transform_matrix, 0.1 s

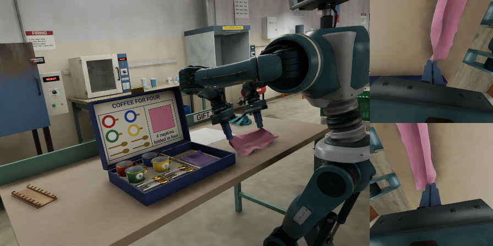R 383 -120 76, -31 8 -95, 95 -3 -31, 2. L 393 108 76, -31 -6 -95, -95 2 31, 2. Base. Camera -370 1011 449, 74 -63 -24, -66 -74 -10
right matrix: 0.056 0.950 -0.306 0.383 0.996 -0.033 0.082 -0.120 0.068 -0.309 -0.949 0.076; gripper: 0.002
left matrix: -0.004 -0.950 -0.312 0.393 -0.998 0.024 -0.061 0.108 0.065 0.311 -0.948 0.076; gripper: 0.002
base: 0.000 0.000 0.000

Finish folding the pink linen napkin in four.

right matrix: 0.059 0.939 -0.338 0.396 0.996 -0.032 0.085 -0.121 0.069 -0.342 -0.937 0.067; gripper: 0.004
left matrix: -0.002 -0.939 -0.345 0.406 -0.998 0.023 -0.058 0.108 0.062 0.344 -0.937 0.067; gripper: 0.001
